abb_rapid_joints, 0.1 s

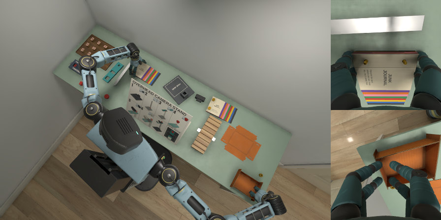R joints 90 103 -99 72 -85 77 68, 299 -691 846, 8 -1 -100, 16 99 0, 12, tips 19 -14 131, 19 15 132, -19 14 131, -19 -15 131. L joints 92 61 -114 79 -85 68 22, 503 413 776, -1 0 -100, 100 10 -1, 112, tips 19 66 131, 19 -69 130, -19 -69 130, -19 67 131. Torso joints 628. Base. Camera 96 -219 2009, 22 20 -95, 64 -77 -2
T_ROB_R: MoveAbsJ [89.9,102.7,-99.1,71.9,-85.1,76.9,67.9], vmax, fine, tool0;
T_ROB_R: g_MoveTo 12.5;
T_ROB_R: Set_thumb [18.7,-14.0,131.2];
T_ROB_R: Set_index [18.6,14.7,131.6];
T_ROB_R: Set_middle [-18.6,13.9,130.8];
T_ROB_R: Set_ring [-18.6,-14.7,131.2];
T_ROB_L: MoveAbsJ [91.7,61.5,-114.2,78.8,-84.6,68.3,21.7], vmax, fine, tool0;
T_ROB_L: g_MoveTo 111.7;
T_ROB_L: Set_thumb [18.6,66.1,130.7];
T_ROB_L: Set_index [18.6,-69.4,129.7];
T_ROB_L: Set_middle [-18.6,-69.2,129.9];
T_ROB_L: Set_ring [-18.6,67.4,130.6];
Set_torso [627.7];
Set_base [0.0,0.0,0.0];

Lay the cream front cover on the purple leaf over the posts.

T_ROB_R: g_MoveTo 28.4;
T_ROB_R: Set_thumb [18.7,-25.9,131.2];
T_ROB_R: Set_index [18.6,25.7,130.6];
T_ROB_R: Set_middle [-18.6,25.9,130.8];
T_ROB_R: Set_ring [-18.6,-25.7,131.2];
T_ROB_L: MoveAbsJ [91.7,61.5,-114.2,78.8,-84.6,68.2,21.7], vmax, fine, tool0;
T_ROB_L: g_MoveTo 104.6;
T_ROB_L: Set_thumb [18.7,63.1,131.7];
T_ROB_L: Set_index [18.6,-63.4,131.7];
T_ROB_L: Set_middle [-18.6,-64.2,131.9];
T_ROB_L: Set_ring [-18.6,64.4,131.6];
Set_base [-0.2,0.2,0.0];
